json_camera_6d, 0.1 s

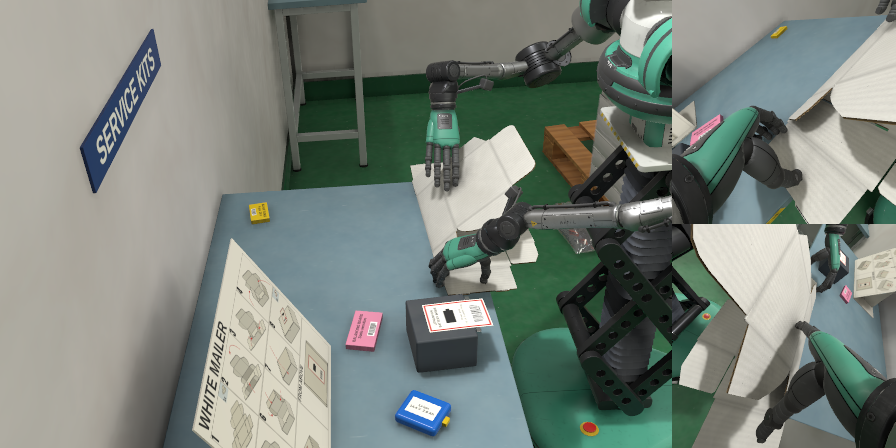R 274 -144 1819, 8 72 69, -6 70 -72, 96, tips 17 -31 114, 24 142 99, 4 153 102, -18 145 97, -39 123 85. L 263 107 1553, 13 70 70, 94 13 -31, 66, tips 16 -5 124, 21 -83 125, 4 -90 125, -13 -87 122, -27 -88 109. Base. Camera 1830, -7 -83 -55
{"right": {"position": [0.274, -0.144, 1.819], "rotation": [0.995, -0.014, -0.099, -0.061, 0.696, -0.715], "gripper": 0.096, "thumb": [0.017, -0.031, 0.114], "index": [0.024, 0.142, 0.099], "middle": [0.004, 0.153, 0.102], "ring": [-0.018, 0.145, 0.097], "little": [-0.039, 0.123, 0.085]}, "left": {"position": [0.263, 0.107, 1.553], "rotation": [0.304, -0.703, 0.643, 0.943, 0.127, -0.308], "gripper": 0.066, "thumb": [0.016, -0.005, 0.124], "index": [0.021, -0.083, 0.125], "middle": [0.004, -0.090, 0.125], "ring": [-0.013, -0.087, 0.122], "little": [-0.027, -0.088, 0.109]}, "base": [0.000, 0.000, 0.000]}

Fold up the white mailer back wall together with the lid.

{"right": {"position": [0.273, -0.142, 1.820], "rotation": [0.995, -0.016, -0.098, -0.058, 0.701, -0.711], "gripper": 0.096, "thumb": [0.017, -0.031, 0.114], "index": [0.014, 0.132, 0.107], "middle": [0.004, 0.153, 0.103], "ring": [-0.018, 0.144, 0.098], "little": [-0.038, 0.123, 0.085]}, "left": {"position": [0.267, 0.119, 1.562], "rotation": [0.302, -0.706, 0.640, 0.945, 0.134, -0.299], "gripper": 0.051, "thumb": [0.015, -0.009, 0.125], "index": [0.021, -0.084, 0.125], "middle": [0.004, -0.085, 0.125], "ring": [-0.013, -0.081, 0.122], "little": [-0.028, -0.083, 0.110]}, "base": [0.000, 0.000, 0.000]}
